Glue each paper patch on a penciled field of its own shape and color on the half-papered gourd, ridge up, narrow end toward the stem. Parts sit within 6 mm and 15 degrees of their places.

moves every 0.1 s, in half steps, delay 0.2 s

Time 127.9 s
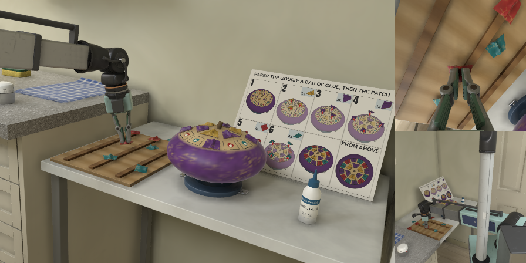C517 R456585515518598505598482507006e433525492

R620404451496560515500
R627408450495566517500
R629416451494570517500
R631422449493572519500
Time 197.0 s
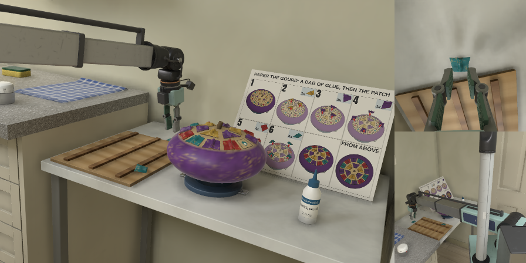C517 R488591553510599512577500436025e467532527

R503526505
R501514502
hold
hold
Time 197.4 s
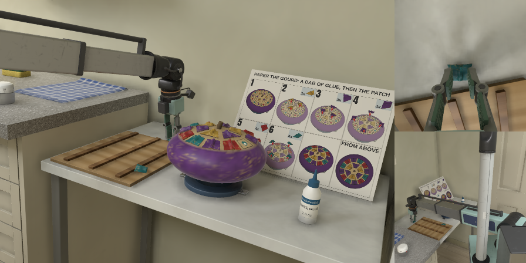C517 R489597554510599512577500436025e467537528

R500500500500500500476
hold
hold
hold
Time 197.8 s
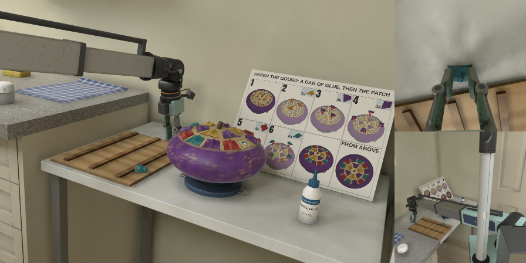C517 R489597554510599512577500436009e467537528

hold
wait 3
R499480498
R500458492
R511430472498500501500
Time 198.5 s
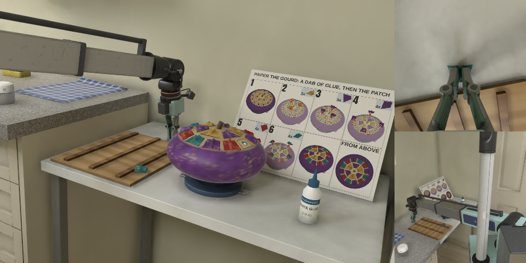C517 R488596554510599512577500436006e467537528

R530416450495502505500
R552408427492502508500
R567410410489502512500
R580414401484502514500
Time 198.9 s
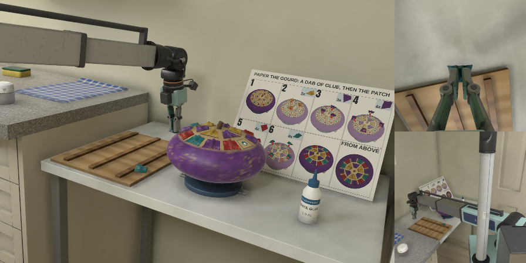C517 R492584548508599510577500436006e471526523

R583420396481504516500
R588426393481504516500
R589432389479504515500
R592438385481504516500
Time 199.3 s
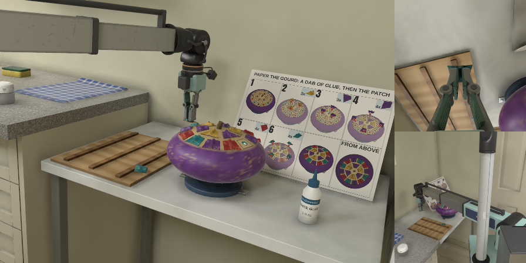C517 R505571531500600501576501435006e487513513

R592446385481504516500
R595454382481504516500
R595464380482504514500
R591476381484502512500
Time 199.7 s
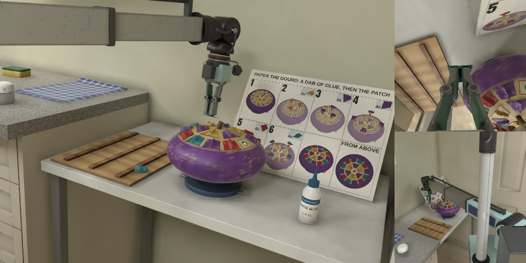C517 R520561512491599491574501433006e505505502

R583492387487502511500
R557512407
R532528432495502505500
R511532459
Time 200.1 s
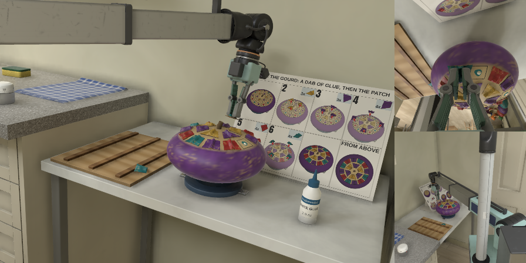C517 R533559494484597484573501432006e521504489

R501526480
R500516492498500499500
R499510496
hold
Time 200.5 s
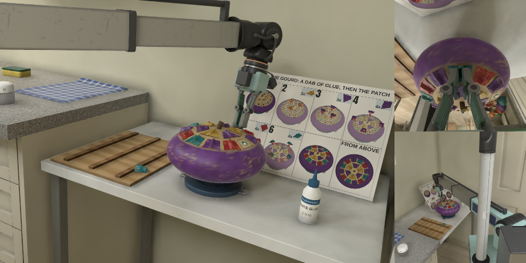C517 R535563489483597483573500431006e523508485

hold
R498504499500500500518
hold
R500502500
R500502500
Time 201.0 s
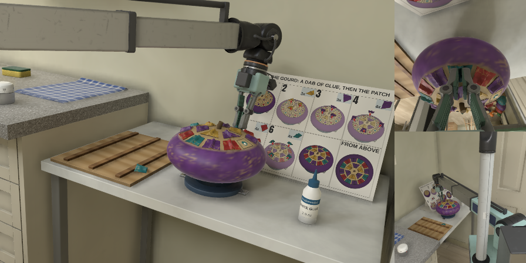C517 R535564488483597482573500431009e523509485

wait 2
R500502500
hold
R500500500
hold
R496490501
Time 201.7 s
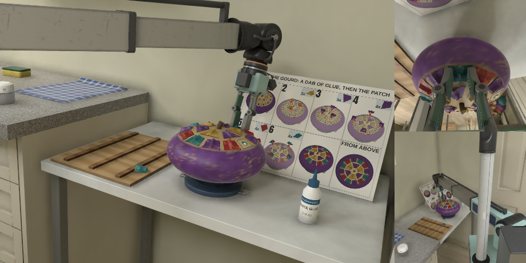C517 R535563488483597482573500431024e523509485

R487472503
R457458499503508497500
R414454490504520493500
R373462479507534489500
R346472472508548486500
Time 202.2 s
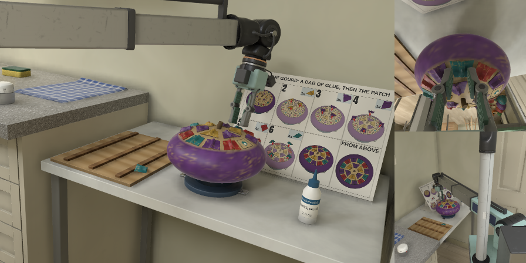C517 R531559489484597483571500430024e517504484

R334484469510558484500
R331500466512564485500
R337528468514566485500
R348560471516568488500
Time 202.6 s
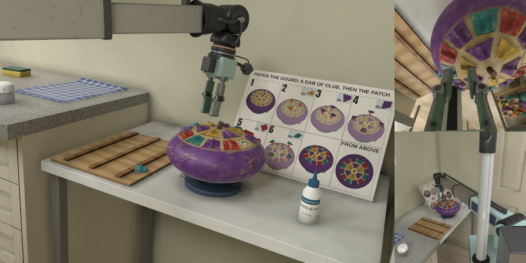C517 R507555484489599492550498414024e489500474

R368590474517564490500
R392612480516558494500
R417614487513546497500
R444600494509534498500
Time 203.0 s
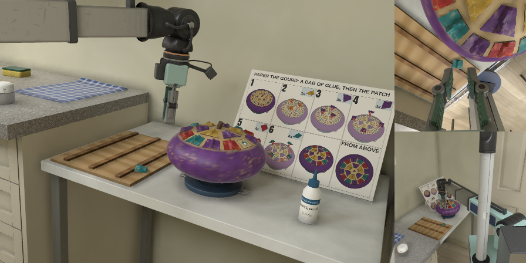C517 R483565480495600503516504401024e463510462

R468570496506522500500
R486540498
hold
hold
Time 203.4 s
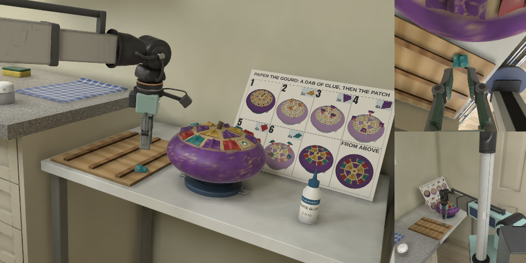C517 R473580479497600509497509400024e455522458

hold
hold
R500514500
R499530502
R499550504501498502500
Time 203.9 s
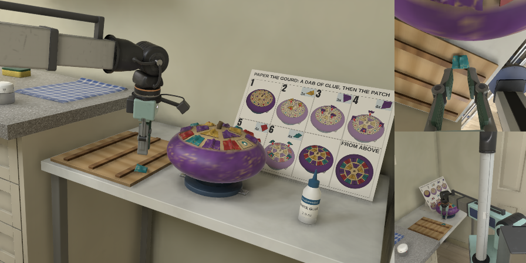C517 R473581479497600510496509401024e455523458

R498560506501498504500
R497556505
R499544504
R498526501
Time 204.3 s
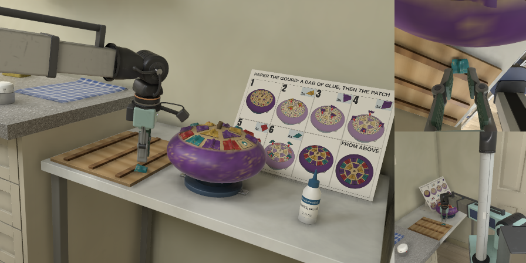C517 R473589479496599510496510401024e456530459

hold
hold
R500502500
R500502500500500500476
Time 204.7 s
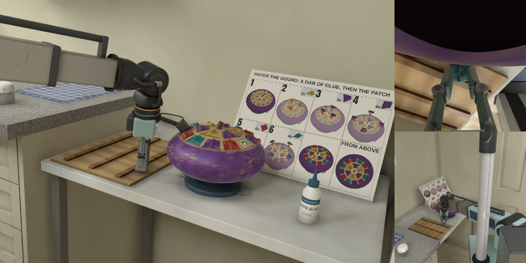C517 R473593480495599510497510401024e456533459

hold
hold
hold
R500500500
hold
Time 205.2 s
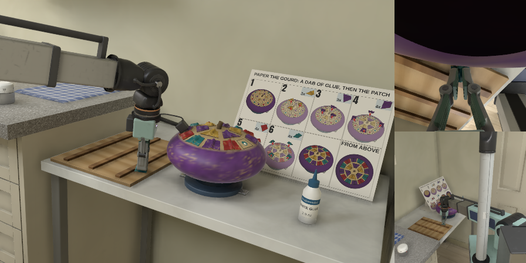C517 R473594480495599510497510401006e456533459

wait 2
R502478499
R505454495500496500500
R515420489502482501500
R524394486505464503500
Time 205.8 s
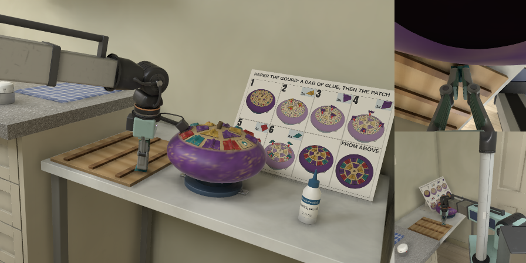C517 R473591480495599510497510401006e456531459

R536380482509444504500
R544374482511428505500
R548378482515418504500
R553384481518414503500
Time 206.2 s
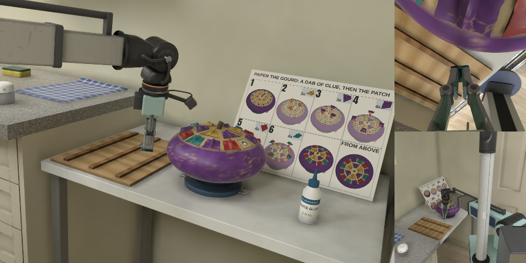C517 R478573477491599512522514404006e462516456

R557396480522412502500
R564406477525410500500
R573422474527410499500
R582436472530410497500
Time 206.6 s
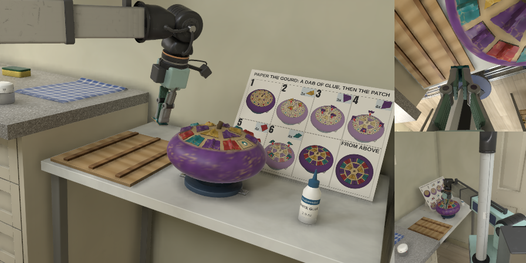C517 R487555474483597517564524427006e475501451

R589452469532410496500
R593464468533412494500
R596478465535412493500
R600490464538414489500
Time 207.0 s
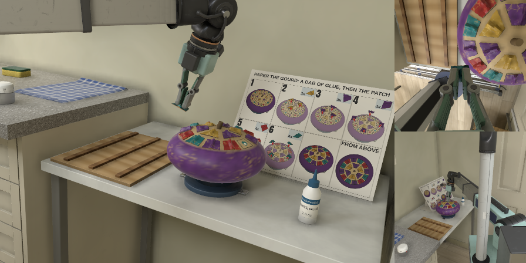C517 R500546469475594523591531472006e492495445

R603498463540416488500
R607506462541418486500
R610516460541420484500
R610530460541422484500
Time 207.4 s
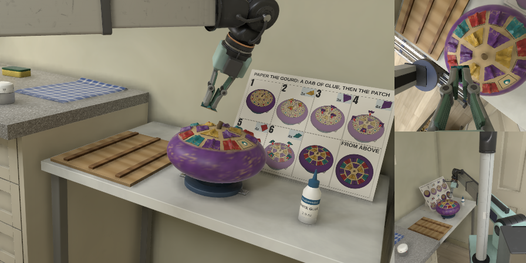C517 R517545463468590529594526524006e512496437

R600554466539428483500
R583576474536438482500
R551584488526454486500
R523576500517472490500
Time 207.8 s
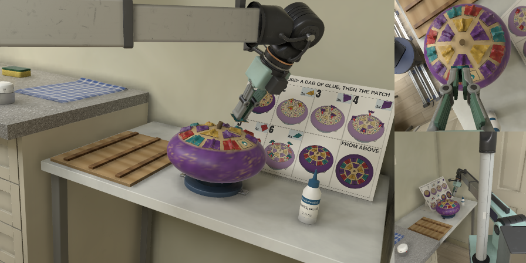C517 R533552457462586534577508563006e531504430

R503556505
R497536505
R495520503
R497510503
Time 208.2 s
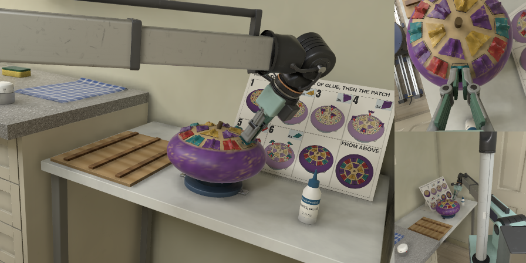C517 R536563457462585536569500573006e534514429

hold
hold
R499502502499500502514
hold
hold
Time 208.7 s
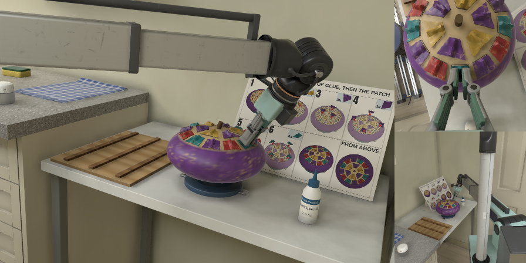C517 R536564457462585536569500573006e533515430

R500500500
hold
hold
hold
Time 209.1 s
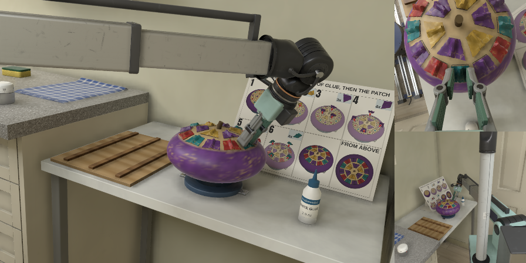C517 R536564457461585536569500573020e534515430

R500500500
R500496500
R503482497501500498500
R505464497499500496500
R499448502486496482500
R493440513469492467540
R484440523455486449540
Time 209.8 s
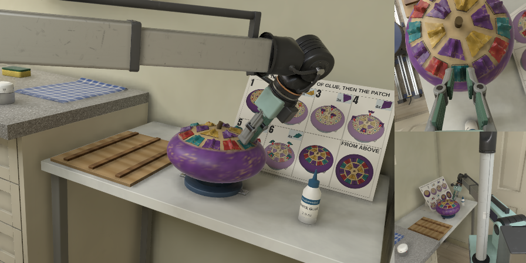C517 R536560457463586536569500573020e533510430

R481442526448482437540
R480446528446478430540
R480448528447476426540
R480448530452476430536
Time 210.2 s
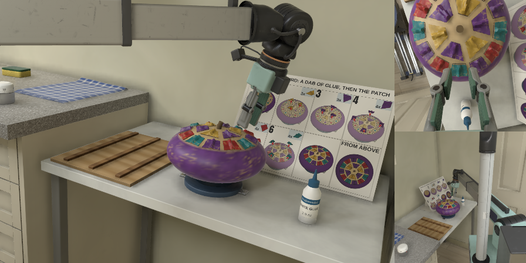C517 R534551460486598512563500578050e516495447

R480452528459478436500
R481458526468482448500
R484466523477486461500
R490478514485492478500
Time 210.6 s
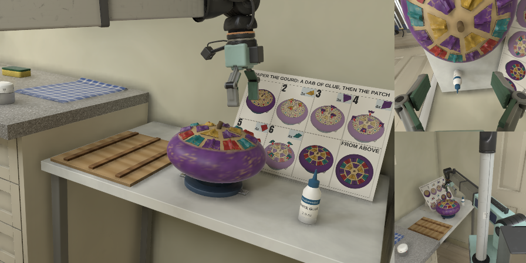C517 R531543465524596486552499585096e494491462

hold
R499496502497498495500
hold
R498500501
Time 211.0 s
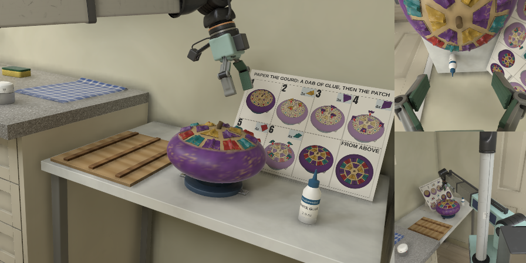C517 R529539467537591480548500588096e487491465

hold
hold
hold
hold
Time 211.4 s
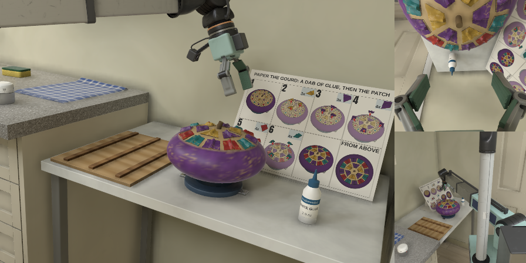C517 R529539467538590480547500588096e487491465

hold
hold
hold
hold
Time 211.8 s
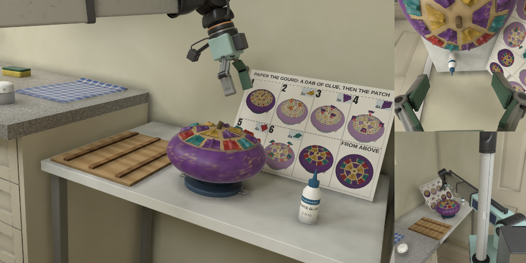C517 R529539467538590480547500588096e487491465

hold
hold
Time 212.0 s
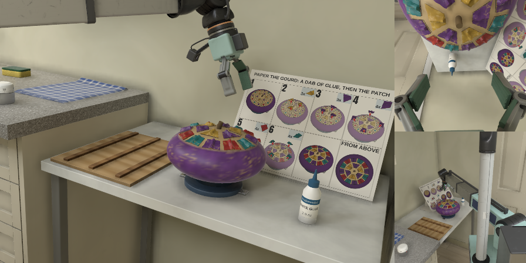C517 R529539467538590480547500588096e487491465

hold
hold
hold
hold
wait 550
done
